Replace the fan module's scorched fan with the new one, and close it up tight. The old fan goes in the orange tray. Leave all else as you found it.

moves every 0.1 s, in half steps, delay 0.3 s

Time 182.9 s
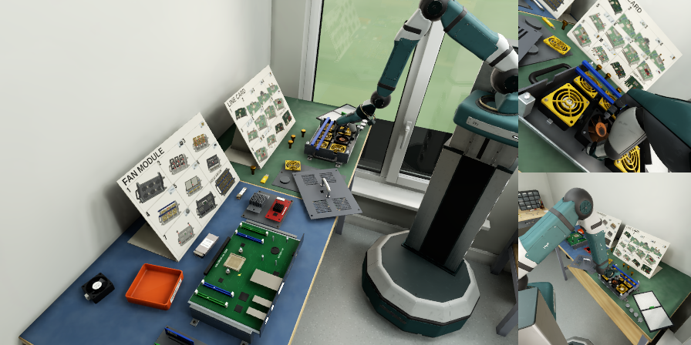C538 R591697562499600501409499542034t515513625i514581625m506543568e641560543

R502424505
R506414514500504500500
R517432539500510500500t502536491m500501498
R524460561500514500500
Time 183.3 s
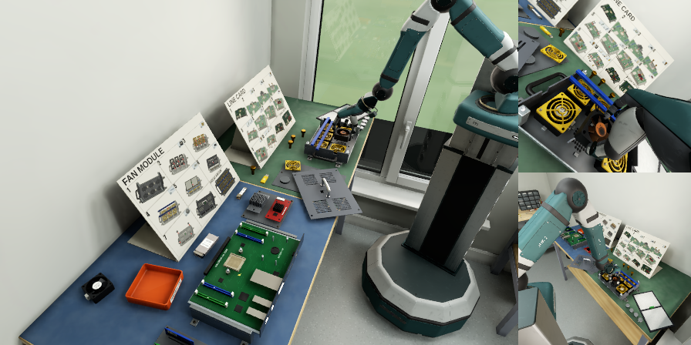C538 R591685563499600502409499542034t515513625i514581625m506543565e647550540

R522484560498514499500
R517496546498510499500
R512500526500506500500
hold
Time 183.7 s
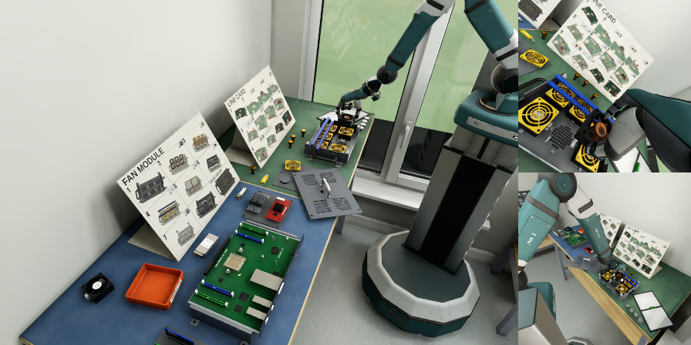C538 R595675573499600501414499550035t515513624i514581625m506544563e656543541

hold
hold
B501500500
B505500501
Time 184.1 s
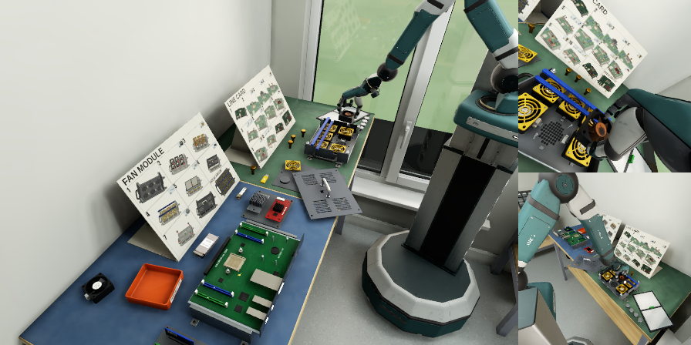C538 R596675576499600501415499553035t515513624i514581625m506544563e657544543

B511500501
B516500502
B522500503
B527500504
B532500505
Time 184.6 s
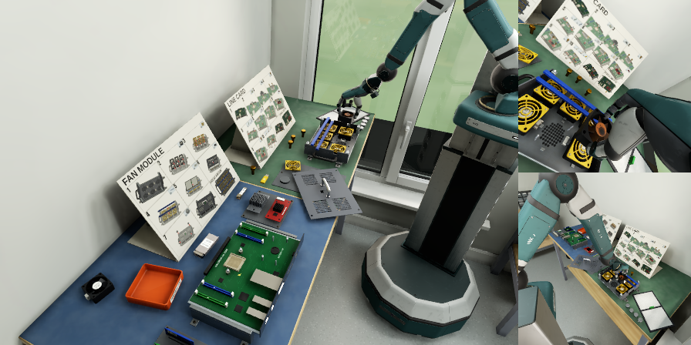C538 R594675574499600501415499553035t515513624i514581625m506544563e653544539

B537500506
B542500506
Rt501536491m500501499 B547500507
B551501507
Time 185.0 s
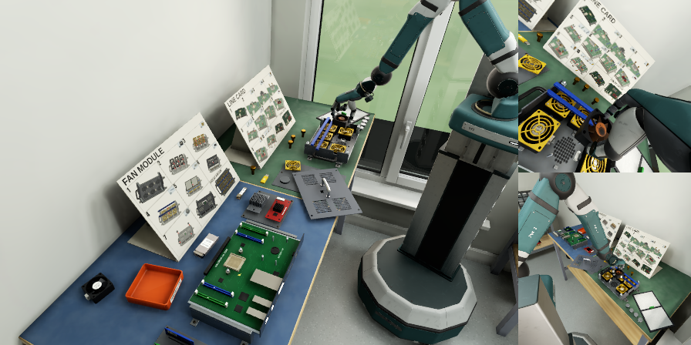C538 R585675564499600501414499552035t515513624i514581625m506544563e644544529

B555501508
B558500506
B561500506
B564501509
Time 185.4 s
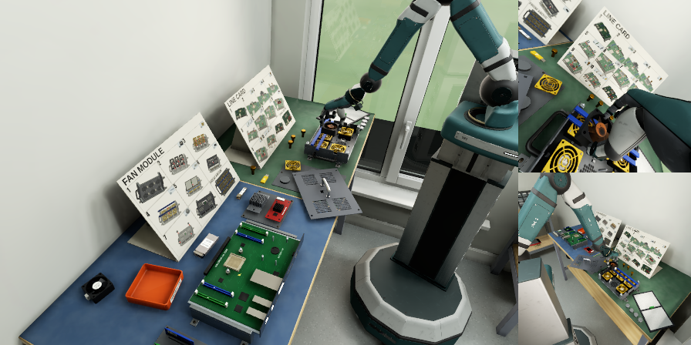C538 R569675545499600501413499550035t514513624i514581625m506545562e628544511

B568501510
B569501508
B571501508
B572501508
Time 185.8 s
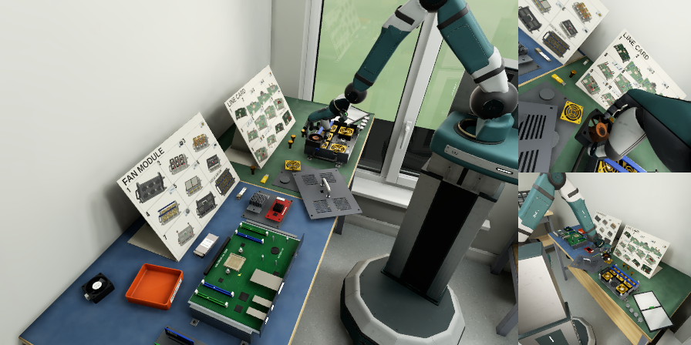C538 R549675522499600501412499548035t514513624i514581625m506545562e609544489

B573500508
B573501509
B573501511
B573501509
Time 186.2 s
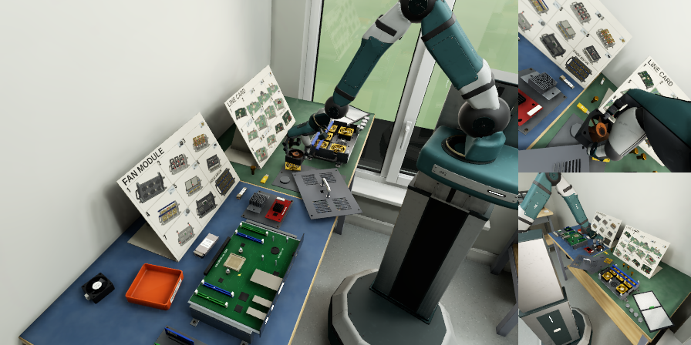C538 R528675495499600501411499545035t514513624i514581625m506545562e588544463

B572500508
B570500508
B569501509
B567501510
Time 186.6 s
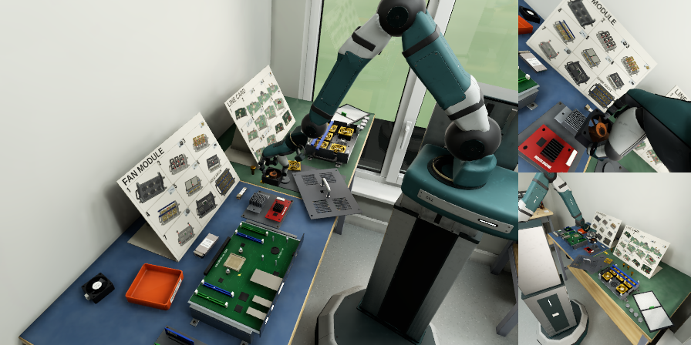C538 R506675466499600501410499543035t514513624i514581625m506545562e567544437

B564500507
B561500507
B558500508
B555500508
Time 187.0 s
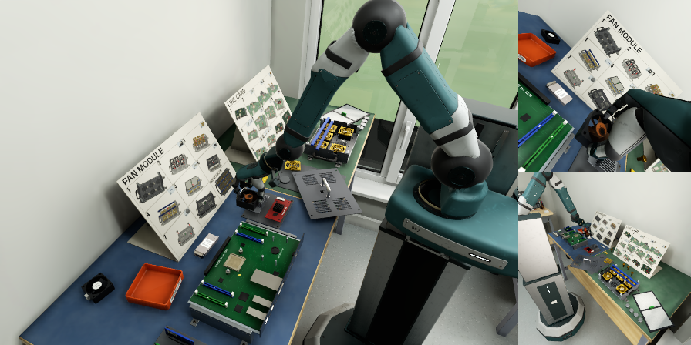C538 R487675439499600501408499540035t514513624i514581625m506545562e549544411

B551500507
B546500507
B542500506
B537500505
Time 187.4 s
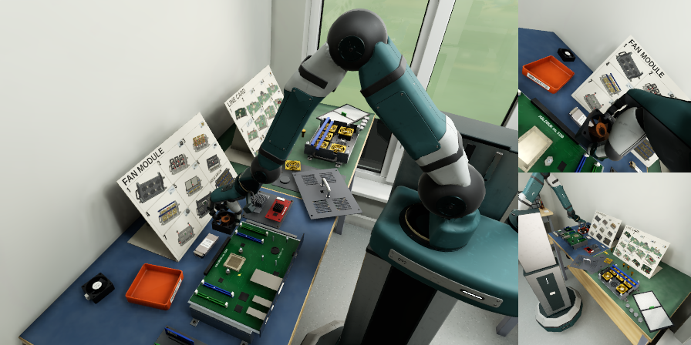C538 R471675416499600501408499538035t514513624i514581625m506545562e534544390

B532500505
B527500504
B522500503
B516500502
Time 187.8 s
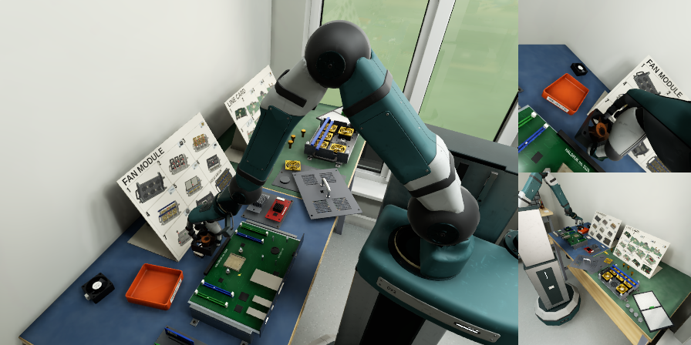C538 R460675399499600501407499537035t514513624i514581625m506545562e525544376

B511500501
hold
hold
hold
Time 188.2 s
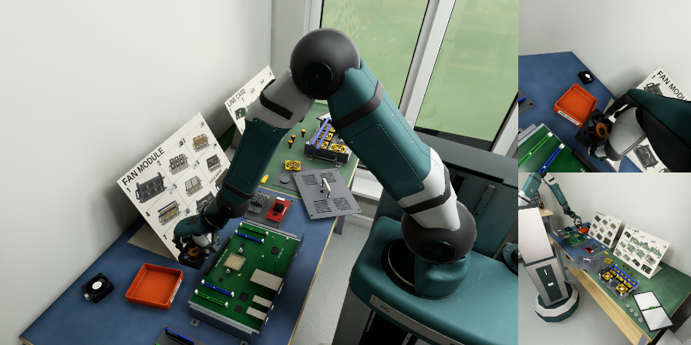C538 R455675391499600501407499536035t514513624i514581625m506545562e520544369

hold
hold
R478504496500498500500t503533492i505466491
R452512494500494500500t502529494i504470493
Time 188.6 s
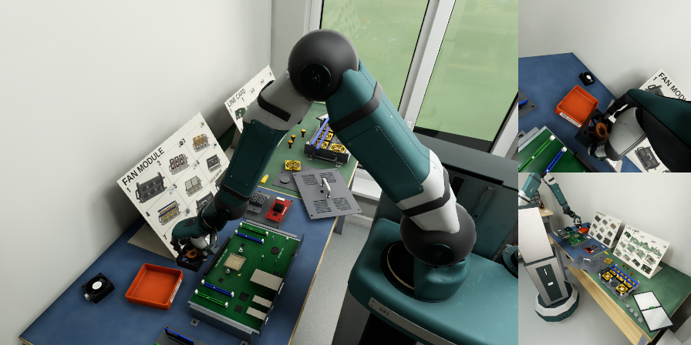C538 R455675391499600501407499536035t514513624i514581625m506545562e520544369

R428524492500492500500t502527495i503473494
R415538488500492500500t502525496i502475495
R415550488500492500500t502523496i502476496
R425556490499494502500t502522496i502478496
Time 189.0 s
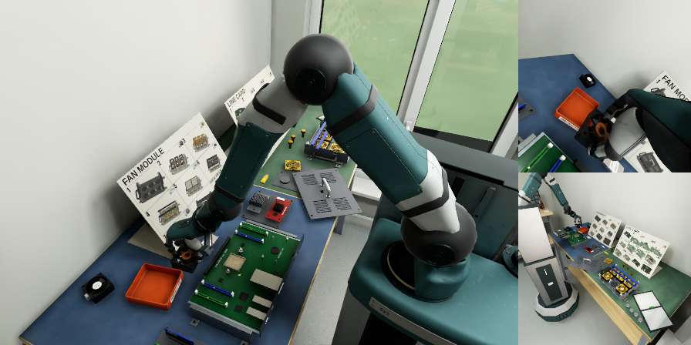C538 R448677390499600501406499533035t514513624i516581626m506545562e515548369

R443550490501496503500t502522497
R461538492501496503500t502521497i501479497
R480518495i501480497
R495504497
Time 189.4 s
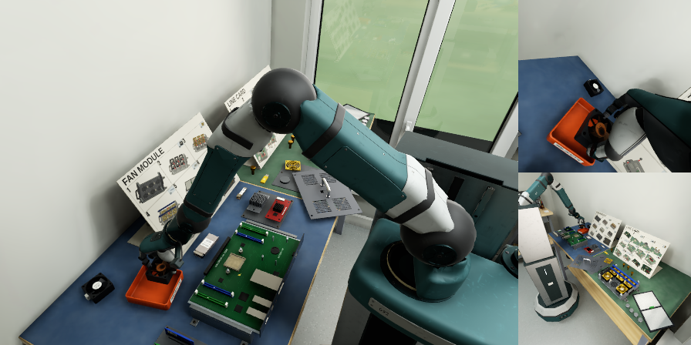C538 R431688388500600501404499529036t514512624i516581626m506545562e504562369

Rt503520497
hold
Ri501481497
hold
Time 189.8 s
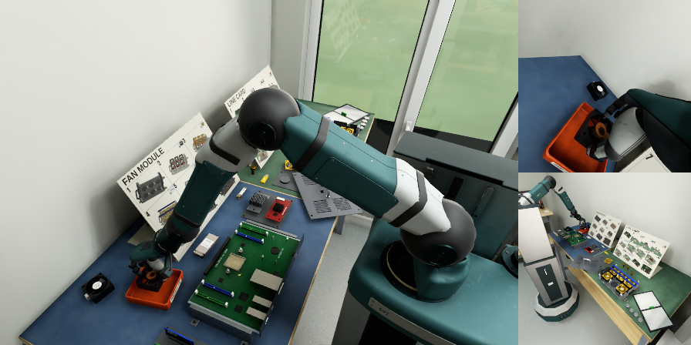C538 R427691387499600501404498527036t514512624i516581626m506545562e502565369

hold
hold
R499498497
hold
